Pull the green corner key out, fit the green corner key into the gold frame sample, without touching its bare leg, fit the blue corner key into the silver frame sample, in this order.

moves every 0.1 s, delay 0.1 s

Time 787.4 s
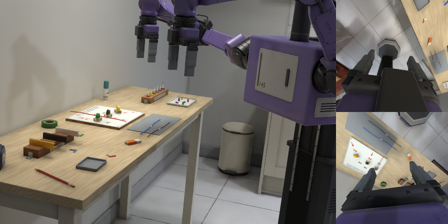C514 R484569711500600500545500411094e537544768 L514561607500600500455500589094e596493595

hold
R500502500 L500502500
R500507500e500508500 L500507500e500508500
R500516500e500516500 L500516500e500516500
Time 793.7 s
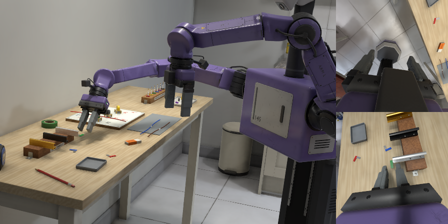C514 R435629665480574436405500531024e516578746 L514591607500600500455500589094e596523595

R499506496
R500509498
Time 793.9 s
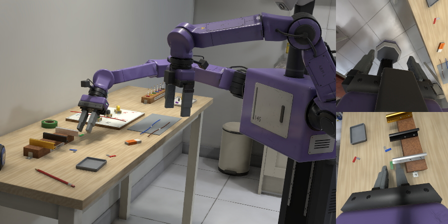C514 R435630665479574437405500531024e516578745 L514591607500600500455500589094e596523595

R500511499
R500511500
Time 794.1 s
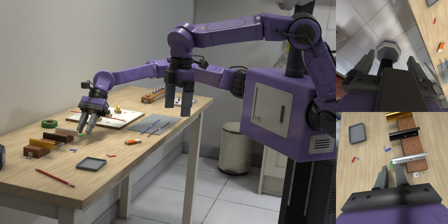C514 R435631664479574437405500532024e516578745 L514591607500600500455500589094e596523595

R500511500
R500509500
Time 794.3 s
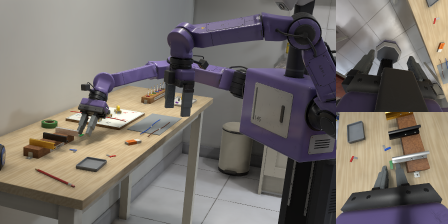C514 R435633664479574437405500532024e516579745 L514591607500600500455500589094e596523595

hold
R500503500
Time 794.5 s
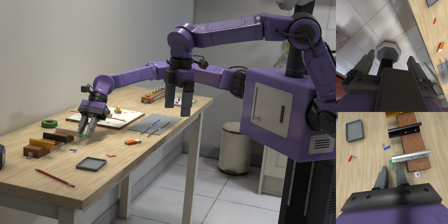C514 R435635664478574437405500532024e516580745 L514591607500600500455500589094e596523595

hold
hold
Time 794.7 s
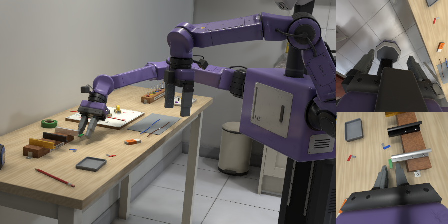C514 R435635664478574437405500532024e516580745 L514591607500600500455500589094e596523595

hold
R500500500500500500476
hold
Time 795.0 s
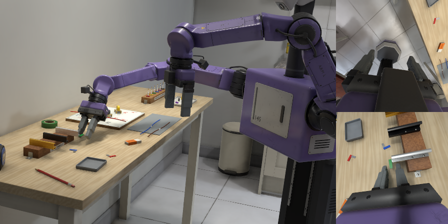C514 R435635664478574437405500532024e516580745 L514591607500600500455500589094e596523595

hold
R500500500
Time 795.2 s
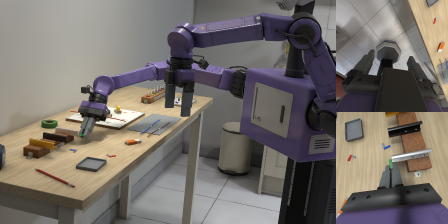C514 R435635664478574437405500532007e516580745 L514591607500600500455500589094e596523595

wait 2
R502500499
R504500499
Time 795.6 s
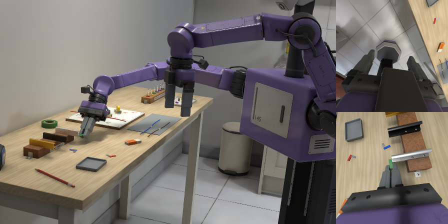C514 R435635664478574437405500532007e516580745 L514591607500600500455500589094e596523595

R507500498
R510500497
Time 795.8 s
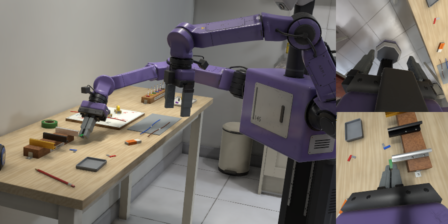C514 R435635664478574437405499532007e516580745 L514591607500600500455500589094e596523595

R512500496
R513500496
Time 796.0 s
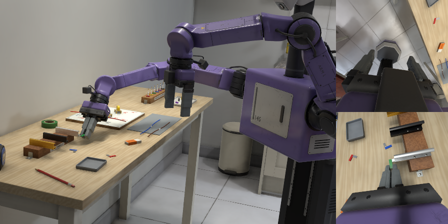C514 R437635664478574437405500532007e516580746 L514591607500600500455500589094e596523595

R513500496
R513499495
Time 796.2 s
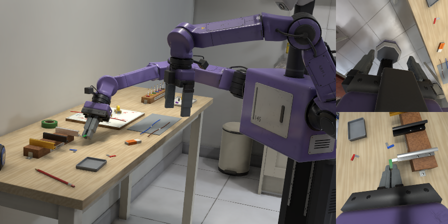C514 R439635663478574437405499532007e517579747 L514591607500600500455500589094e596523595

R512497491
R510494484
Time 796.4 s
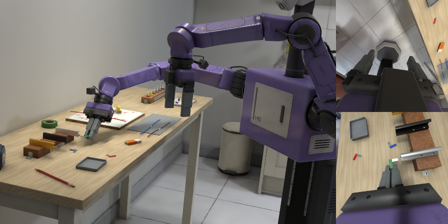C514 R441635662478574437405500532007e517579748 L514591607500600500455500589094e596523595

R504492471
R499492458
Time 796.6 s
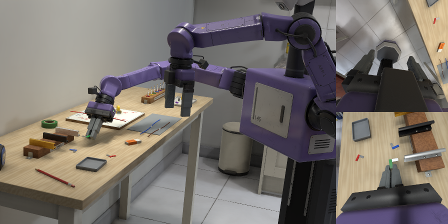C514 R442634660478574437405500532007e517579748 L514591607500600500455500589094e596523595

R492493447
R487495441
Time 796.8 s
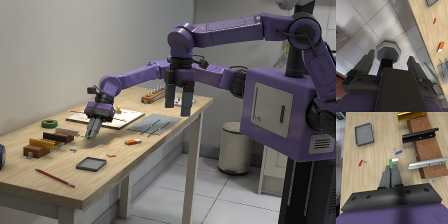C514 R442633654479574437405500532007e516578745 L514591607500600500455500589094e596523595

R481498438
R477501439499500500500
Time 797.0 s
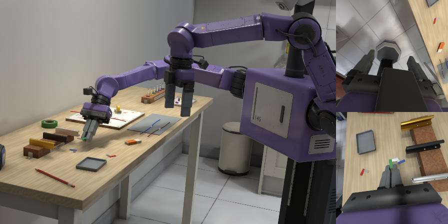C514 R439632645479575437405500531007e512577738 L514591607500600500455500589094e596523595

R474504444
R473506452
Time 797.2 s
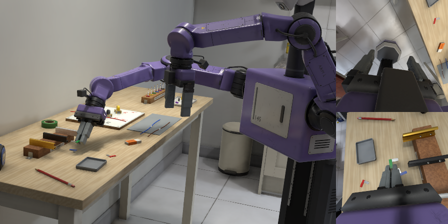C514 R436633636479575437405500531007e509578729 L514591607500600500455500589094e596523595

R476507465500500501500
R482507478
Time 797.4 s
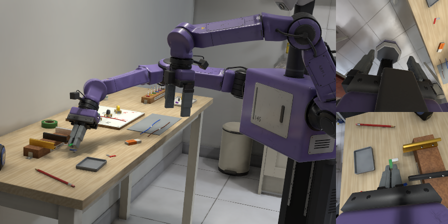C514 R431634629480574436405501531007e507580719 L514591607500600500455500589094e596523595

R488505489
R492503496
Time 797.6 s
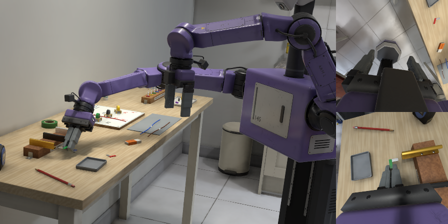C514 R428635625480574436405500531007e506582711 L514591607500600500455500589094e596523595

hold
hold
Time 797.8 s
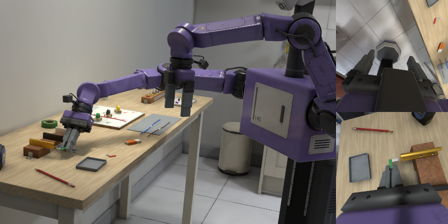C514 R427635625479574436405500531007e506583708 L514591607500600500455500589094e596523595

hold
hold
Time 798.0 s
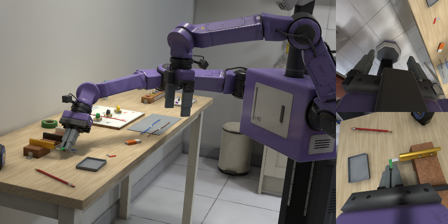C514 R427635625479574436405500531007e506583708 L514591607500600500455500589094e596523595

R499499500
R498499500499501500500
hold
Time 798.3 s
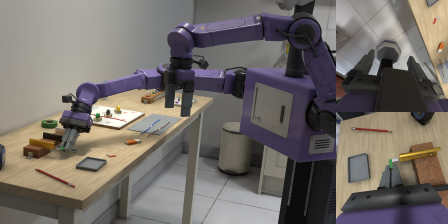C514 R427635625479574436405500531007e506583708 L514591607500600500455500589094e596523595

R498500501
R498500501
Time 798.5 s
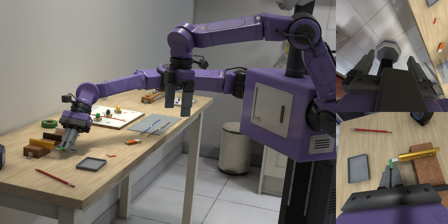C514 R426635625479574436405500532007e506583708 L514591607500600500455500589094e596523595

R497500501
hold
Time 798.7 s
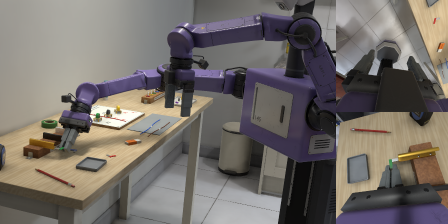C514 R426635625478574436405500532007e506583708 L514591607500600500455500589094e596523595

R497500500
hold
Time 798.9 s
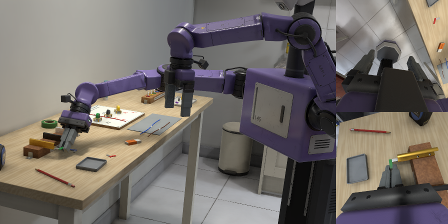C514 R426635625478574436405500532007e506584707 L514591607500600500455500589094e596523595

hold
hold
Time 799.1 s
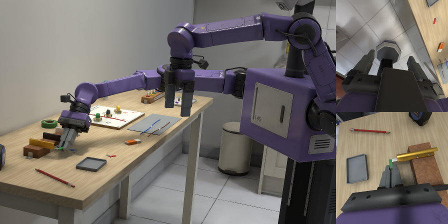C514 R425635625479574436405500532007e506584707 L514591607500600500455500589094e596523595

R500500500
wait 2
R498499501
R496499501
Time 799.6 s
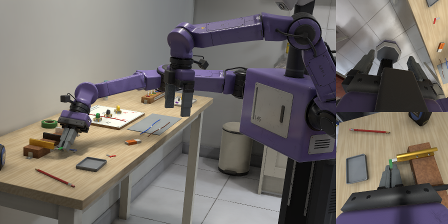C514 R425635625478574436405500532007e507584707 L514591607500600500455500589094e596523595

R494499502
R492500502
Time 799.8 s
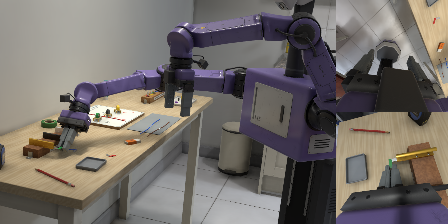C514 R425635626479574436405500532007e507584706 L514591607500600500455500589094e596523595

R492500502
R493500502
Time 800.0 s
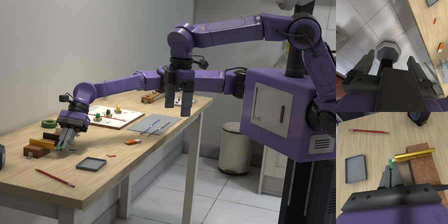C514 R424635626479574436405500532007e507584705 L514591607500600500455500589094e596523595

R493500502
hold
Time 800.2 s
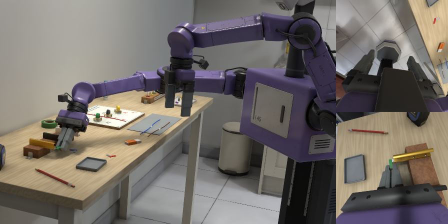C514 R423635626479574436405500531007e507585703 L514591607500600500455500589094e596523595

hold
hold
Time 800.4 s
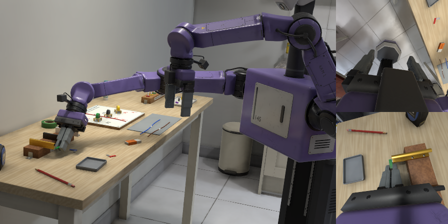C514 R422635626479574436405500531007e507585702 L514591607500600500455500589094e596523595

R499500500
R500500500
